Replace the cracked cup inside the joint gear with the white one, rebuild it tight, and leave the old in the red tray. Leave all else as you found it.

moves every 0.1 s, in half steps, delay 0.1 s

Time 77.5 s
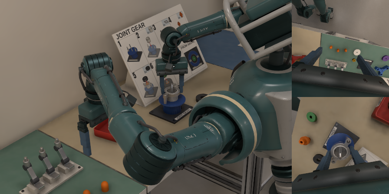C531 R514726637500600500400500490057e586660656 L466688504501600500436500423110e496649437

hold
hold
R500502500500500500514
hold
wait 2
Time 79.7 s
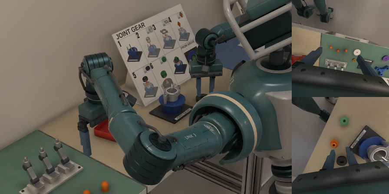C531 R547728629499600500400499490034e615662661 L466688504501600500436500423110e496649437

R513524498
hold
hold
hold
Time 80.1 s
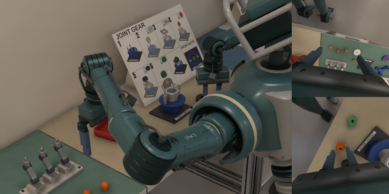C531 R550732629500600500400500490034e616663661 L466688504501600500436500423110e496649437

R500512500
R500524500e491504500
R500530500e493504501
R500524500
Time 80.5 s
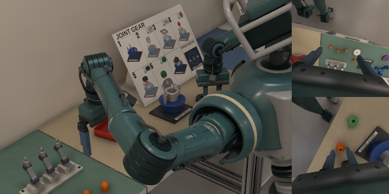C531 R550735629500600500400500490034e615664661 L466688504501600500436500423110e496649437

R501514498
hold
R500502500498500499500
R500500500498500499466
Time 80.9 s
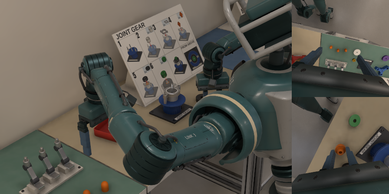C531 R550737628500600500400500490034e615665661 L466688504501600500436500423110e496649437

hold
hold
hold
hold
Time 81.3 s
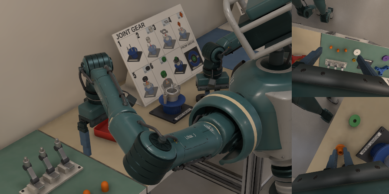C531 R550737628500600499400500490019e615665661 L466688504501600500436500423110e496649437

hold
hold
R500490500
R499476502
R496450503
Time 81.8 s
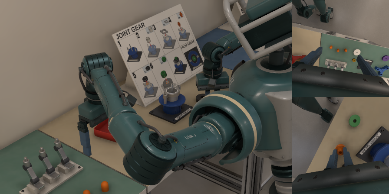C531 R550735629500600500400500490018e615664661 L466688504501600500436500423110e496649437

R490424502
R477410506
R460406508e473456490
R441414514e452454488
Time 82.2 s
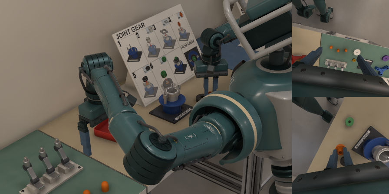C531 R545717630500600499400500490018e614656660 L466688504501600500436500423110e496649437

R423428518
R409448522
R402466522502500501500
R409480522
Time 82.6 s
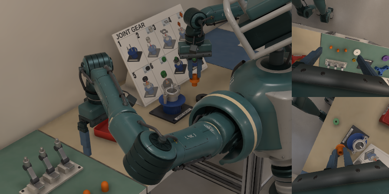C531 R527705634501600499400501490018e598650657 L466688504501600500436500423110e496649437

R423490518
R448504513
R471514507
R489514503
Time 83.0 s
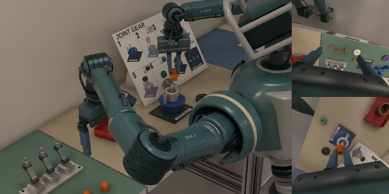C531 R515705637500600500400500490018e587651654 L466688504501600500436500423110e496649437

hold
hold
hold
R502504501
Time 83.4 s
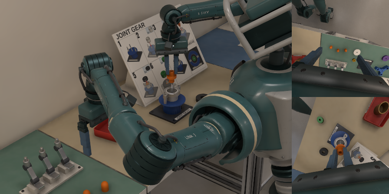C531 R514706637500600500400500490018e587651654 L466688504501600500436500423110e496649437

R500508500
R500516500e500500500
R500520500
R500514500
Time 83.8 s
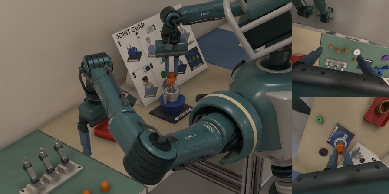C531 R514709637500600500400500490018e587652654 L466688504501600500436500423110e496649437

hold
hold
hold
R500518500
R500538500
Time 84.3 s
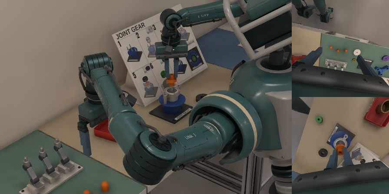C531 R514709637500600500400500490018e587653654 L466688504501600500436500423110e496649437

R502550501
R502554501
R500542500
R500530500
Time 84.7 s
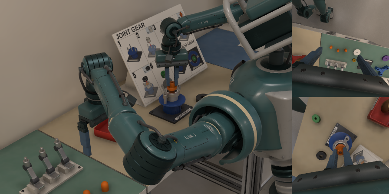C531 R514721637500600500400500490018e586657655 L466688504501600500436500423110e496649437

R500516500
hold
hold
R500502500500500500515
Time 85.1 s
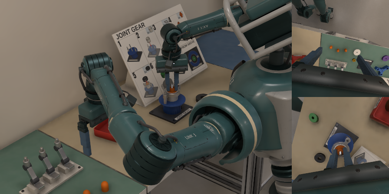C531 R514722637500600500400500490018e586658656 L466688504501600500436500423110e496649437

hold
R500500500
hold
R500494500
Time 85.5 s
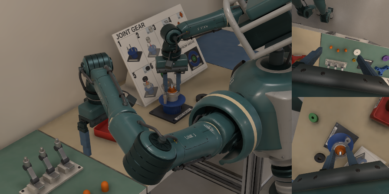C531 R514723637500600500400500490033e586658656 L466688504501600500436500423110e496649437

R500486500
R500470500
R500454500
R506446506500500500536
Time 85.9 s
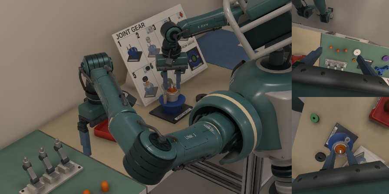C531 R514717637500600500400500490033e587656655 L466688504501600500436500423110e496649437

R518448512e522470498
R533466522500500500534e537482506
R553500533e555502516
R568528543
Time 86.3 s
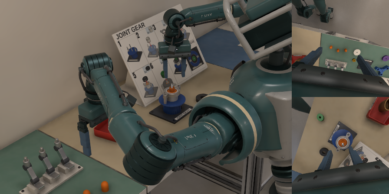C531 R520709640500600500400500490060e595653657 L466688504501600500436500423110e496649437

R580542550
R582552551
R579564547
R565576539
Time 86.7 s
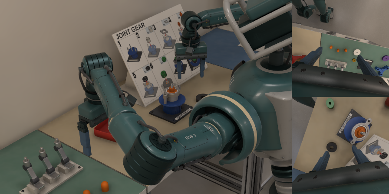C531 R538721652500600500400500490072e613660661 L466688504501600500436500423110e496649437

R547586527
R527580517
R512558507e504516502
R504532502e497504501
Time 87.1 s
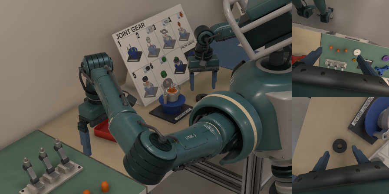C531 R545737656500600500400500490072e618667661 L466688504501600500436500423110e496649437

R500512500
hold
hold
R498514499
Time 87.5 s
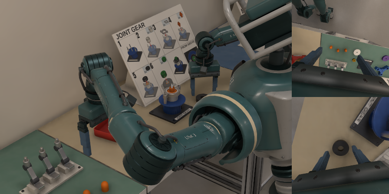C531 R545739656500600500400500490072e618667661 L466688504501600500436500423110e496649437

R498526499
R500530500
R502526501
R500516500
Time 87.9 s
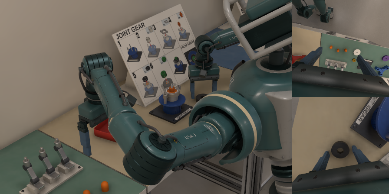C531 R545744656500600500400500490072e617669662 L466688504501600500436500423110e496649437

hold
hold
R500500500500500500460
R500500500500500500460
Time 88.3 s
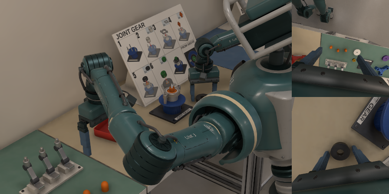C531 R545745656500600500400500490067e617669662 L466688504501600500436500423110e496649437

R500500500500500500460
R500500500500500500460
R500500500500500500490
R500500500500500500490
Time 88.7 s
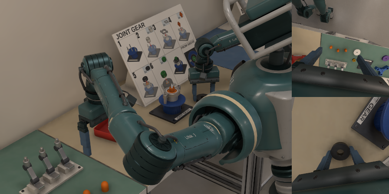C531 R545745656500600500400500490055e617669662 L466688504501600500436500423110e496649437

R500498500500500500490
R500490500
R500476500
R496450498
R491424495
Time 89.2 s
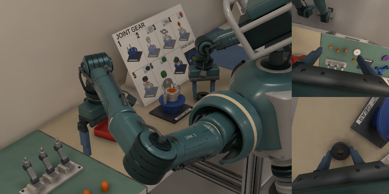C531 R545738656500600500400500490055e618667661 L466688504501600500436500423110e496649437

R478410486
R464408478e469458495
R449416468e447456492
R435426461e433458489
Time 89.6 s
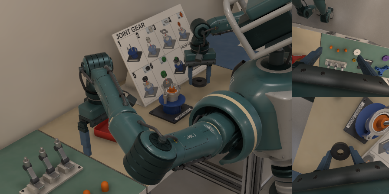C531 R536719650500600500400500490055e612659660 L466688504501600500436500423110e496649437

R423442452
R420454450
R425468453
R436480459
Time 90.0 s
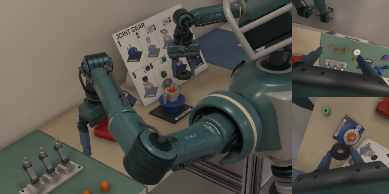C531 R520710640501600500400500490055e595653657 L466688504501600500436500423110e496649437

R454508471
R471534482
R486542492
R496534498
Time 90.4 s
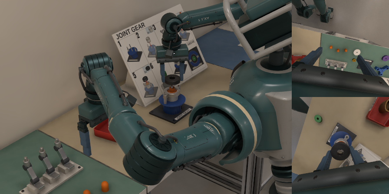C531 R514716637500600500400500490055e587655655 L466688504501600500436500423110e496649437

R500518500
hold
R500500500
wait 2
R500502500
R500506500
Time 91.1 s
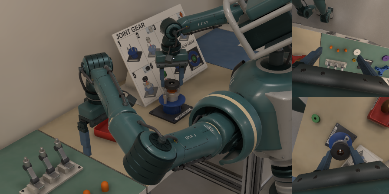C531 R514718637500600500400500490055e587656655 L466688504501600500436500423110e496649437

R502512501
R502516501
R500518500
R500516500
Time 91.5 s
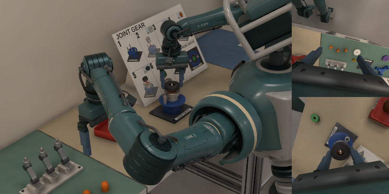C531 R514721637500600500400500490055e587658656 L466688504501600500436500423110e496649437

R500510500
R500502500
hold
hold
R500502500500500500516
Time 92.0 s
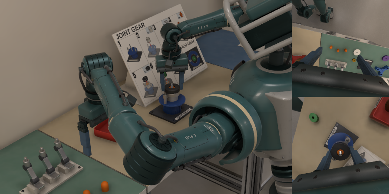C531 R514722637500600500400500490055e586658656 L466688504501600500436500423110e496649437

hold
hold
hold
R500494500e499490497
